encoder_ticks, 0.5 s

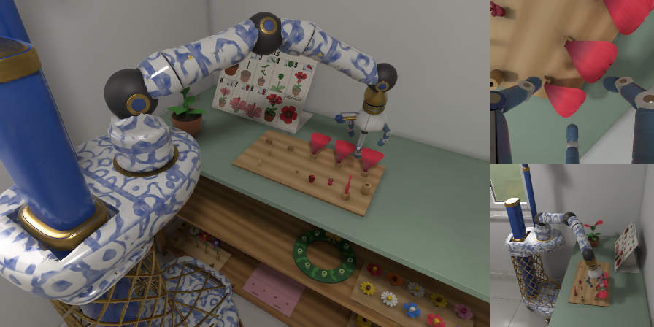R joints 27 70 -41 57 58 62 -71, 566 -422 114, 26 3 -97, 97 1 26, 90, tips 0 -53 146, 46 27 147, -46 27 147. Torso joints 581. Camera -336 -548 669, 67 43 -61, 54 -84 0
2350,2842,1581,2691,2712,2755,1238,90,0,-53,146,46,27,147,-46,27,147,581

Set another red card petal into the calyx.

2415,2908,1584,2547,2702,2788,1286,90,0,-53,146,45,27,146,-46,27,147,581
